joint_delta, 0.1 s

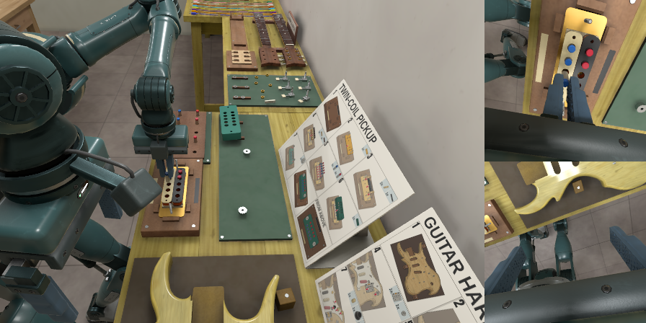R joints 146 48 -112 105 -50 102 -126, 364 -220 1163, 0 0 -100, 0 -100 0, 110. L joints 116 40 -111 128 -76 75 0, 334 125 945, 0 0 -100, 99 13 0, 7. Torso joints 344. Base. Camera 525 -386 1471, -2 73 -68, 100 7 5

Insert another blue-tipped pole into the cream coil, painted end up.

R500501500500500500500500 L494495498499493494504493 B500500500
